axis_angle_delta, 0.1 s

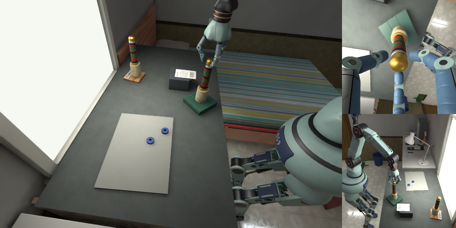R 413 -165 247, 0 0 -100, -98 18 0, 41, tips 0 -29 147, 25 14 147, -24 14 147. Base. Camera 445 460 573, 12 -66 -74, -97 -24 5

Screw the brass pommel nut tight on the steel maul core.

position: 0.0 0.0 0.0; rotation: 0.00 0.00 1.00 6.0; gripper: 4.2; thumb: 0.0 -0.1 0.0; index: 0.1 0.0 0.0; middle: -0.1 0.0 0.0
base: 0.0 0.0 0.0
